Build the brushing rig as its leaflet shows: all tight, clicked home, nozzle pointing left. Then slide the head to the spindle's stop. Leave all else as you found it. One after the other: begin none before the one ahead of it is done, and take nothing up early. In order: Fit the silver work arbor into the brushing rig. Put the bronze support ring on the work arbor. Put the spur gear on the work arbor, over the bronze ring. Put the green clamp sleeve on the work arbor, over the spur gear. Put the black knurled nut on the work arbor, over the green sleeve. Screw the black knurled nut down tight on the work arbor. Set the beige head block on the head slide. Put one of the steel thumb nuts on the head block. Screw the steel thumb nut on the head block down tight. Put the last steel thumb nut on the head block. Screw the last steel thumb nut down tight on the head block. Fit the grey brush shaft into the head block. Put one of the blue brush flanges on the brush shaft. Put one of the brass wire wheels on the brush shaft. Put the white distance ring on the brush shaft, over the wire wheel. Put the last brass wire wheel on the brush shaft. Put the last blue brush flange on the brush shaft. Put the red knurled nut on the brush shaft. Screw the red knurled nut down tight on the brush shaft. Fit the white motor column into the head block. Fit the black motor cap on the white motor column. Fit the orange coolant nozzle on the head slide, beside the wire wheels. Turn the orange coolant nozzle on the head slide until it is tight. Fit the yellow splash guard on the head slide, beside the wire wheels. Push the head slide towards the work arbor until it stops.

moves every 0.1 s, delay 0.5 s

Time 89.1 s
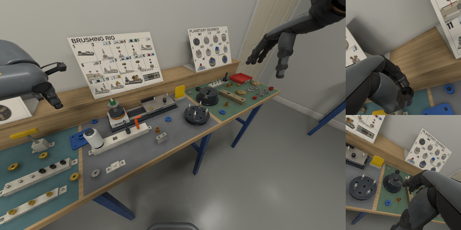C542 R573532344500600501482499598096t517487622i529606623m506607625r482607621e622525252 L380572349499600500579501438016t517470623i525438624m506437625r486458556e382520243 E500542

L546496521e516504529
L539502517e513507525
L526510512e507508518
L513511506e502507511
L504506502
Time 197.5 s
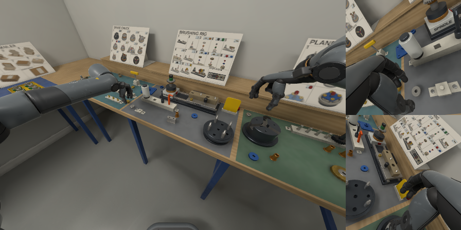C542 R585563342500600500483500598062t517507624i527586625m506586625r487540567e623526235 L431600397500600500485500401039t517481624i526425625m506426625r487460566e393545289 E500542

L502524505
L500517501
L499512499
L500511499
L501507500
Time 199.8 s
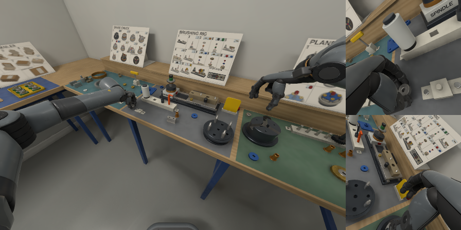C542 R585563342500600500483500598062t517507624i527586625m506586625r487540567e623526235 L432617402500600500485500401020t516470623i525434625m506434623r487459563e398554294 E500542

L500476499
L499478499r500499498
L500485500
hold
hold
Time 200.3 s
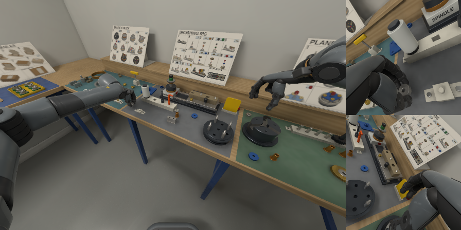C542 R585563342500600500483500598062t517507624i527586625m506586625r487540567e623526235 L433612402500600500485500401020t516471623i525434624m506435624r487459558e398552294 E500542

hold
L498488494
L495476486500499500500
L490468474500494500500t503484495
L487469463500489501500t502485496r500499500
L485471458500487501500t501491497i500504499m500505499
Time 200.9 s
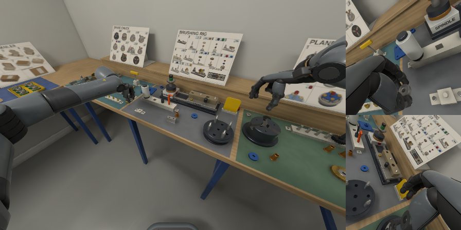C542 R585563342500600500483500598062t517507624i527586625m506586625r487540567e623526235 L433604402500600500485500401020t516471623i525434624m506435624r486458556e397548293 E500542

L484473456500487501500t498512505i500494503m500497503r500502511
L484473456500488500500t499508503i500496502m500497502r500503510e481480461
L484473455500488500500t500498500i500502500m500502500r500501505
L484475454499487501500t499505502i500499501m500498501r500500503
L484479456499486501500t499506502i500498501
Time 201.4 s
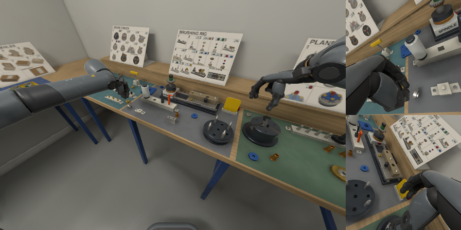C542 R585563342500600500483500598062t517507624i527586625m506586625r487540567e623526235 L429593392500600501493501400000t519457619i524443622m506441622r486457556e389542284 E500542

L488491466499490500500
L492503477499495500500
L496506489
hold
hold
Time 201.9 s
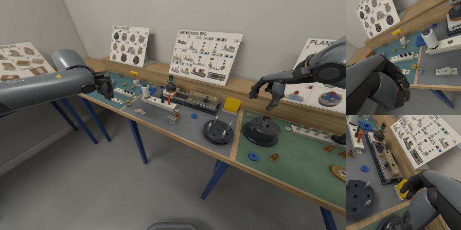C542 R585563342500600500483500598062t517507624i527586625m506586625r487540567e623526235 L421578368498600502516502401003t518460621i525441624m506441623r487459565e380533263 E500542

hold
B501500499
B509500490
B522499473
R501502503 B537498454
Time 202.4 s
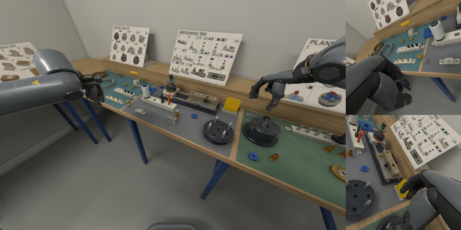C542 R585563342500600500483500598062t517507624i527586625m506586625r487540567e623526235 L417577358498600501526502403014t517468624i525438625m506438625r487460567e378530253 E500542

R503504505 L503503506 B547497442
B551497440
L502500502 B548498444
B539498455
L499498496 B526499470
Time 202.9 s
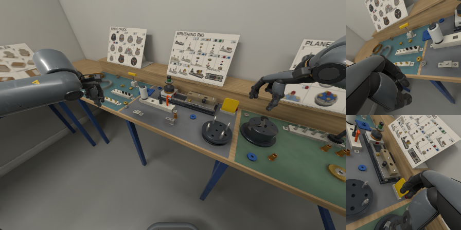C542 R585562343500600501483499598062t517507624i527586625m506586625r487540567e624526237 L417576358498600502526502403014t517468624i525438625m506438625r487460567e378531255 E500542

R499497496 B511500487
R498497497 L498498495 B502500492
B501500481
R500499498 B503500462
L503501503 B504500446
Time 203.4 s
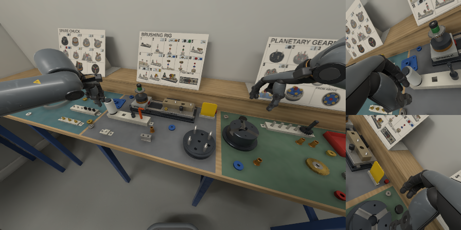C542 R586564342500600500483500598062t517507624i527586625m506586625r487540567e623526233 L417577358498600501526501403014t517468624i525438625m506438625r487460567e378530256 E500542

R504503502 B505499435
B506499429
L501499499 B506499427
B506499427
L500500500 B506499430
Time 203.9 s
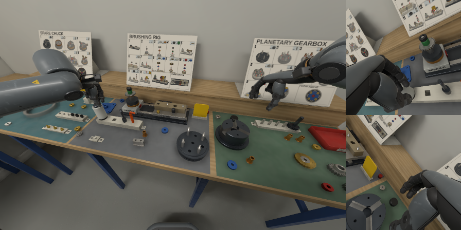C542 R586563342500600501483499598062t517507624i527586625m506586625r487540567e624526235 L417577358498600501526502403014t517468624i525438625m506438625r487460567e378531254 E500542

B505499437
B505499445
L499499499 B504500457
B502500471
R498499500 L498500499 B501500487
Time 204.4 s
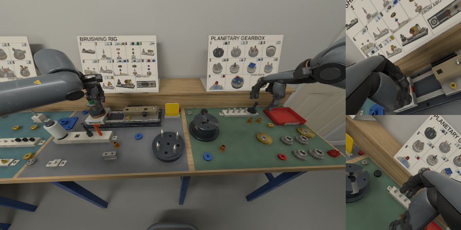C542 R586563342500600500483500598062t517507624i527586625m506586625r487540567e623526234 L417577358498600501526502403014t517468624i525438625m506438625r487460567e378531254 E500542

R497499500 L497500498
hold
hold
hold
hold
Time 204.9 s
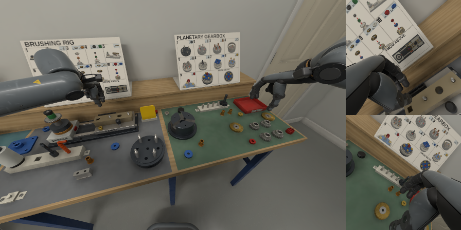C542 R586563342500600500483500598062t517507624i527586625m506586625r487540567e623526234 L417577358498600501526501403014t517468624i525438625m506438625r487460567e377531254 E500542

L503511501500501500500
L505522501
L504526501500501500500
L502523501500501500500
L501513500
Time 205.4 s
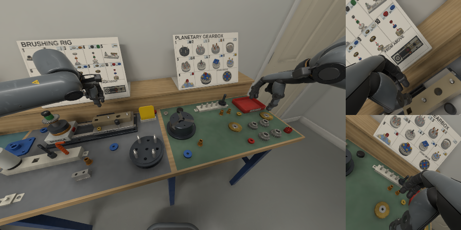C542 R585563342500600500483500598062t517507624i527586625m506586625r487540567e623526235 L417577357498600501526502403014t517468624i525438625m506438625r487460567e378530253 E500542

L500505500
L500500500
hold
E502500
E518503
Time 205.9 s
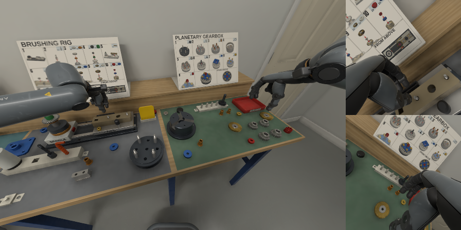C542 R585563342500600500483500598062t517507624i527586625m506586625r487540567e623526234 L418587358498600501524501403014t517468624i525438625m506438625r487460567e377533255 E500542

E547507
E581512
E608515
E620517
E614516
E590513
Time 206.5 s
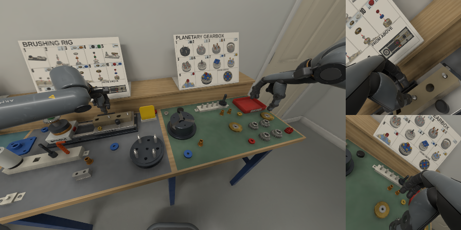C542 R587563341500600500484500599062t517507624i527586625m506586625r487540567e623526233 L420588359498600501523501403014t517468624i525438625m506438625r487460567e378533257 E501542

E555508
hold
hold
hold
hold
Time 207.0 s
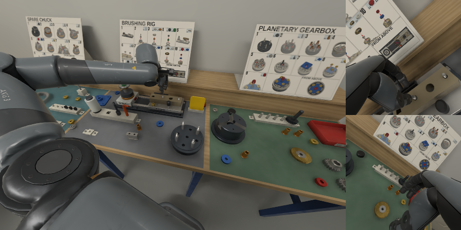C546 R628562291500600500530500595062t517507624i527586625m506586625r487540567e612524178 L487586382498600502477501403014t517468624i525438625m506438625r487460567e403532310 E528546

hold
hold
E497499
E478495
E449489
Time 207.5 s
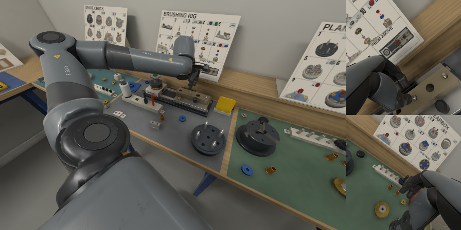C548 R639561258500600500553500585062t517507624i527586625m506586625r487540567e595524153 L525586381499600502453501412014t517468624i525438625m506438625r487460567e426531332 E542548

E420482
E407479
E416481
E444488
hold
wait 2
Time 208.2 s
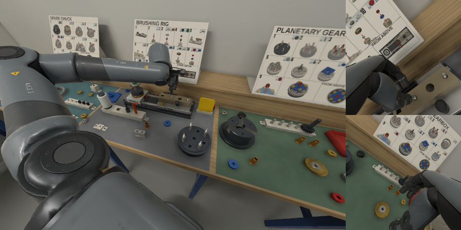C545 R629562287500600500533500594062t517507624i527586625m506586625r487540567e610525175 L491587382499600502474501404014t517468624i525438625m506438625r487460567e405532313 E529545

hold
hold
hold
L494494505502502506500t500503500i500498500m500498500
L486488511504505512500t500508500i501492500m500492500
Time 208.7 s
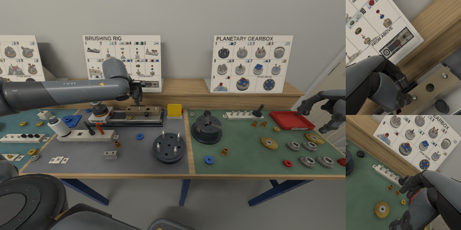C542 R611563316500600500509500600062t517507624i527586625m506586625r487540567e620526203 L454588375498600501498501400014t517468624i525438625m506438625r487460567e388533286 E515542

L480482516506507518500t500513500i501487500m500488500
L476479519508509522500m500490500
L474477521509510524500
L473477521509510524500
L472478520509510524500
L474480519509509523500
L479484515507507518500
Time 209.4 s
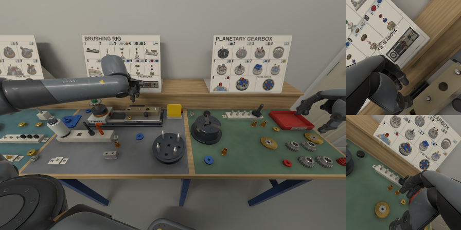C542 R611563317500600500509500600062t517507624i527586625m506586625r487540567e620526203 L448583379483598507491506401028t517475624i526431625m506431625r487460567e389533287 E515542

L485489511505505513500
L492494506503503507500
hold
hold
hold
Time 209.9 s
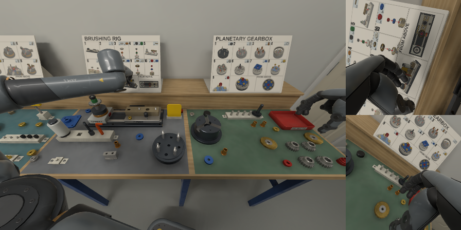C542 R611563317500600500509500600062t517507624i527586625m506586625r487540567e620526203 L433571391446579529469513406040t517481624i526425625m506425625r487460567e389533288 E515542

B498500504
B494500514
B487500529
R498498499 L497499498 B480499545
B475499557
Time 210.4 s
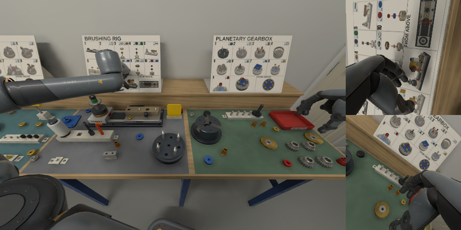C542 R611563317500600500509500600062t517507624i527586625m506586625r487540567e620526203 L429567394439571535463513408040t517482624i526425625m506425625r487460567e388533287 E515542

R497498499 L497499497 B471498566
L499499498 B468498570
R500501500 L500499499 B466498573
B467498572
B469498568
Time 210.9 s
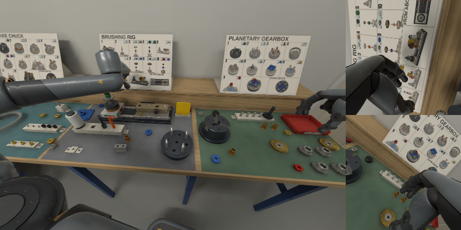C542 R611563317500600500509500600062t517507624i527586625m506586625r487540567e620526202 L428567394438571535463513408040t517482624i526425625m506425625r487460567e388533286 E515542

B472498560
B477499548
R502501500 L502500501 B483499535
R503501500 L503500502 B490499521
L503500502
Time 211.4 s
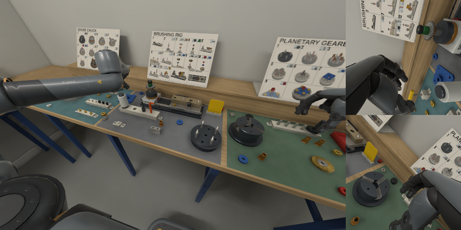C542 R611563317500600500509500600062t517507624i527586625m506586625r487540567e621526204 L428567394439571535463513408040t517482624i526425625m506425625r487460567e388533287 E515542

R502501501 L503501502
hold
hold
hold
hold
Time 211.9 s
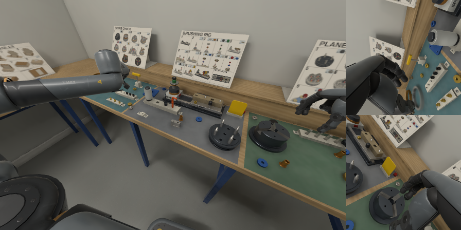C542 R611563317500600500509500600062t517507624i527586625m506586625r487540567e621526204 L428567394439571535463514408040t517482624i526425625m506425625r487460567e389533288 E515542

hold
hold
hold
hold
B500500500
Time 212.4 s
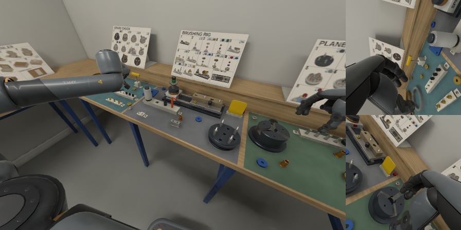C542 R611563317500600500509500600062t517507624i527586625m506586625r487540567e620526203 L429567394439571535463513408040t517482624i526425625m506425625r487460567e388533287 E515542

Lt500505501i500494501m500506497
Lt500515501i501484502m500518485
Lt500525500i502475500m500528467
Lt500525498i502477498m500524461
Lt500517497m500512468
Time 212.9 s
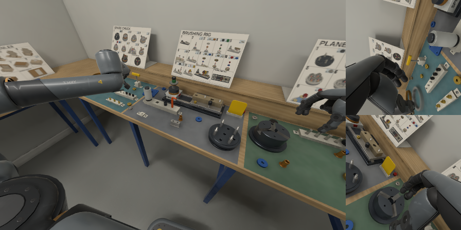C542 R611563317500600500509500600062t517507624i527586625m506586625r487540567e620526203 L429567394439571535463513408040t517482624i526425625m506425625r487460567e388533287 E515542

hold
Lm500500493
hold
hold
hold
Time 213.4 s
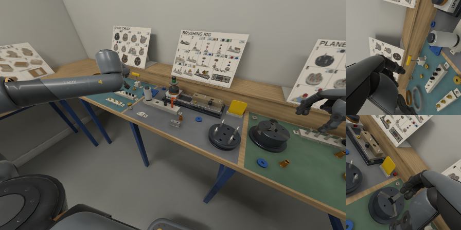C542 R611563317500600500509500600062t517507624i527586625m506586625r487540567e620526203 L429567394439571535463513408064t516507623i529398625m506455587r487460567e388533287 E515542

L499513500t501491502i500503501
L499527500t500486502i499508501
L498540500t500484501i499511500
L498548500t500489500i499510500
L497552500500499500500t500491499i499509499
L498550500t500489500i499511500
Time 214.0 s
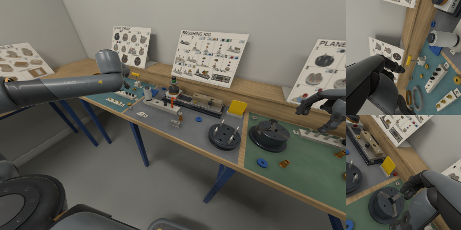C542 R611563317500600500509500600062t517507624i527586625m506586625r487540567e620526203 L428568394439571535463513408069t516512622i529397625m506456575r487460567e388533287 E515542

L499542500t500488500i499510500
L500531499t500496500i499511500
L499516499t500499500i500505500
Lt500500499i500505500
Lt500499500
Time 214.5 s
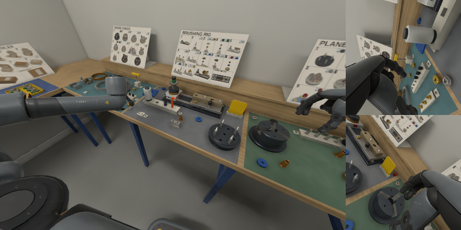C542 R611563317500600500509500600062t517507624i527586625m506586625r487540567e620526203 L427591394438571534464513408041t517492623i527413625m506456575r487460567e388539289 E515542

Lt500497500
Lt500496500i499505499m500500499r500500499
Lt500499500i500500499r500500499
L502504503t500499500i500499500r500501500
L506512508r500500501
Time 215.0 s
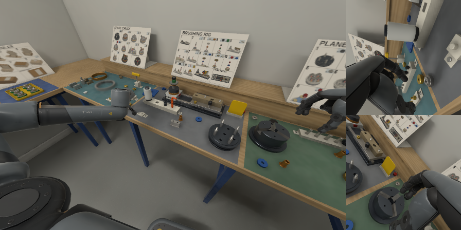C542 R611563317500600500509500600062t517507624i527586625m506586625r487540567e620526203 L427602394438571534464513408027t517484623i526425625m506456575r487460567e389543291 E515542

L508517511e510509515
L508518510
L505514506
L502513502
L500511500
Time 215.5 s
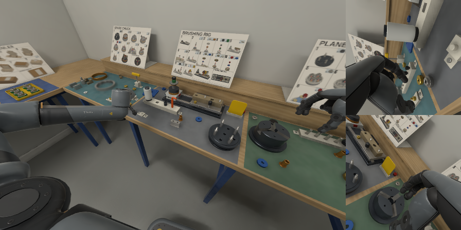C542 R611563317500600500509500600062t517507624i527586625m506586625r487540567e620526203 L428603395438571534464513408024t517482623i526426625m506456575r487460567e389544292 E515542

L500511500
L500512500
L500512500
L500508500
hold
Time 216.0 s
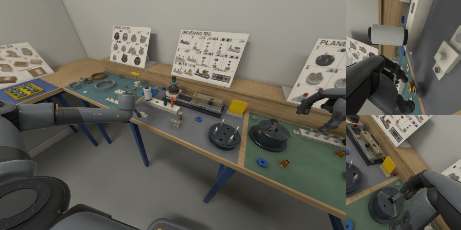C542 R611562317500600500509500600062t517507624i527586625m506586625r487540567e620526203 L431611398438571534464513408024t517482623i526426625m506456575r487460567e392548297 E515542

hold
hold
hold
Lt501497500i500503500
Lt501492500i499509500
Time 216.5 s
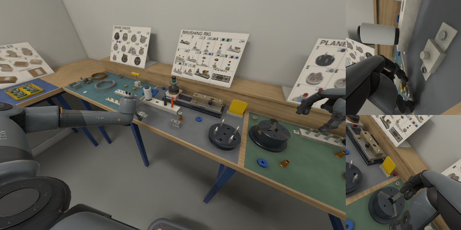C542 R611563317500600500509500600062t517507624i527586625m506586625r487540567e620526203 L431616398438571534464513408024t516482623i526426625m506456575r487460567e393550298 E515542

Lt501488500i499512500
Lt501497500i500503499r500500499
Lt501493499i500508498m500500498r500500498
Lt501488497i499514496m500500497r500500497
Lt501490498i499511497m500500497r500500497
Lt501490497i499511496m500500497r500500497
Lt502488497i499512496m500500497r500500497
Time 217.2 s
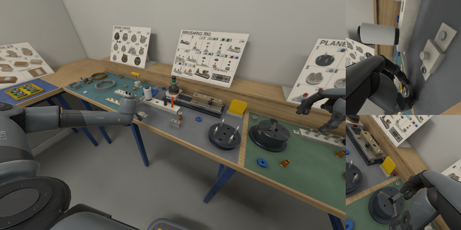C542 R611563317500600500509500600062t517507624i527586625m506586625r487540567e620526203 L431616398438571535464513408012t517474624i525433626m506456575r487460567e393550298 E515542

Lt502486496i499513495m500500497r500500497
L500499500i499513496m500500497r500500497
L500495500i499514496m500500497r500500497
L500489500t503491498i499510498m500500497
L500483500t503495499i500506499m500500497r500499498
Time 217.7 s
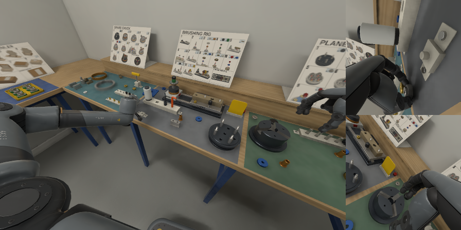C542 R611563317500600500509500600062t517507624i527586625m506586625r487540567e620526203 L431616398438571535464513408011t516473623i525435625m506456571r487460564e393550298 E515542

L500479500m500499498
L500476500r500499499
L500477500t501494499r500499499
L500486500
L500495500
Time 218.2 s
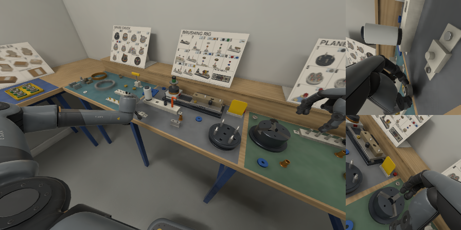C542 R611563317500600500509500600062t517507624i527586625m506586625r487540567e620526203 L431613398438571534464513408011t516472623i525435625m506456566r487460559e393550298 E515542

L500499500
hold
L500498500
L501487499
L503475498500500499500
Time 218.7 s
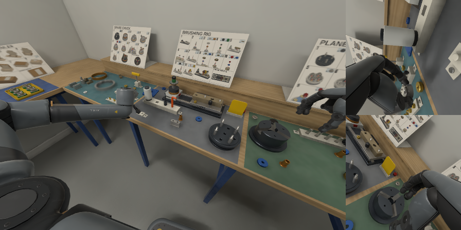C542 R611562317500600500509500600062t517507624i527586625m506586625r487540567e620526203 L431604398438571534464513408012t517473623i525435625m506455564r487458557e392546296 E515542

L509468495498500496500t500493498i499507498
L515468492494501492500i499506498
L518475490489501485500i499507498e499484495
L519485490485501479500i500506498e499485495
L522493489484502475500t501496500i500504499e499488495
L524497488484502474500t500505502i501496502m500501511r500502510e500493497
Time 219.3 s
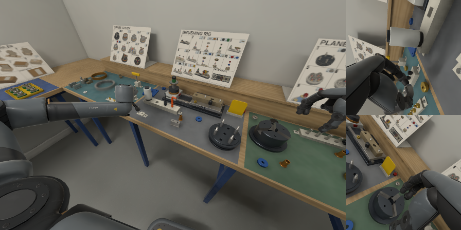C542 R611563317500600500509500600062t517507624i527586625m506586625r487540567e620526203 L431599398439571534464513408012t517473623i525435625m506455564r487458557e391544295 E515542

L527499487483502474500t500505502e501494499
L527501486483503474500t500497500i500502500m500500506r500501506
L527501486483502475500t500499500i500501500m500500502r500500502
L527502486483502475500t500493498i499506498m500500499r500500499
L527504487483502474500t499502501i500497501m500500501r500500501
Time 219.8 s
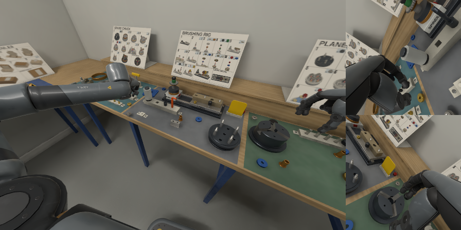C542 R611563317500600500509500600062t517507624i527586625m506586625r487540567e620526203 L442589392464591519464505407001t517466621i525442623m506455564r487458557e390537292 E515542

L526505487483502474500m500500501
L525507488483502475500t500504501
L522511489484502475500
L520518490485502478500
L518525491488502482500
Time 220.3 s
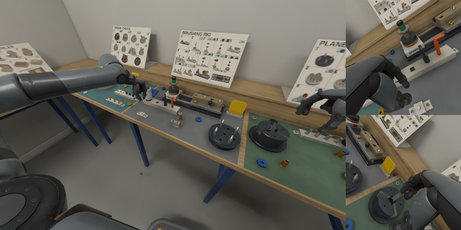C542 R611563317500600500509500600062t517507624i527586625m506586625r487540567e620526203 L456589385506600492461495408002t517467623i525441624m506456574r487460566e391536293 E515542

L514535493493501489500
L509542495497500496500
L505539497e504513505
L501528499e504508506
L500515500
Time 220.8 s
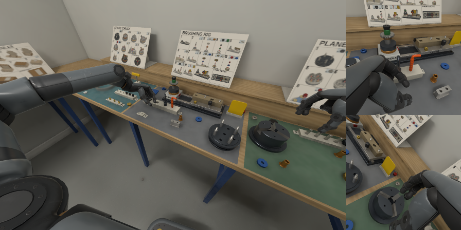C542 R611563317500600500509500600062t517507624i527586625m506586625r487540567e620526203 L471593378548580464454488412005t517469623i525439625m506456575r487460567e393541297 E515542

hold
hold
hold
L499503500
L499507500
